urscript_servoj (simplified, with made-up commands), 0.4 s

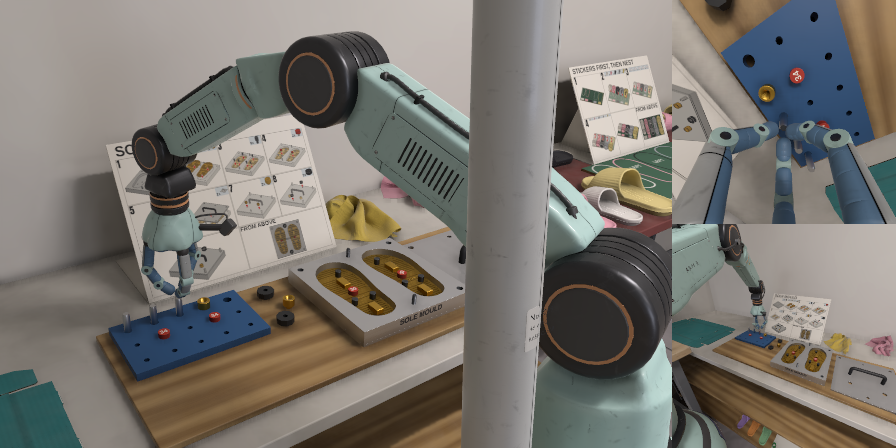R joints -18 52 64 -3 57 -100, 596 204 80, 0 0 -100, -50 87 0, 10, tips 0 -16 145, 10 6 143, -10 5 144. Torso joints 280. Base. Camera -297 527 657, 73 -53 -44, -58 -82 3
servoj([-0.3202, 0.9034, 1.1096, -0.0474, 0.9972, -1.7473])
rq_move(238)
set_thumb([0.000, -0.016, 0.145])
set_index([0.010, 0.006, 0.143])
set_middle([-0.010, 0.005, 0.144])
set_torso([0.280])
set_base([0.000, 0.000, 0.0000])

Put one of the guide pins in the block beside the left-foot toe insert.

servoj([-0.3189, 0.9153, 1.1125, -0.0466, 0.9809, -1.7484])
rq_move(215)
set_thumb([0.000, -0.019, 0.147])
set_index([0.017, 0.009, 0.146])
set_middle([-0.017, 0.009, 0.146])
